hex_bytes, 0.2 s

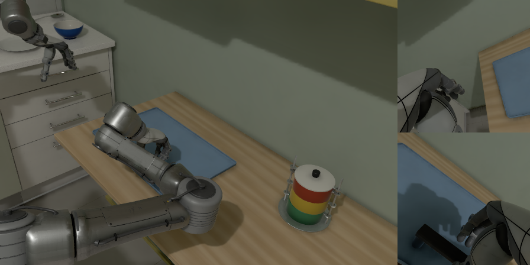R -104 760 948, 0 100 0, 76 0 65, 32, tips 15 27 134, 25 74 136, 6 76 135, -11 76 131. L -431 559 1135, 0 100 0, -45 0 -89, 104, tips 9 10 133, 25 -112 135, 6 -113 135, -11 -113 131. Base. Camera 830, 4 56 83, 100 -7 0

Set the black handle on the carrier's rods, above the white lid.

7FC7FF869800800800C5D80781D8008007D38008007D68008007D8800800800800800800800000800800800800800800800800800800800800800800800
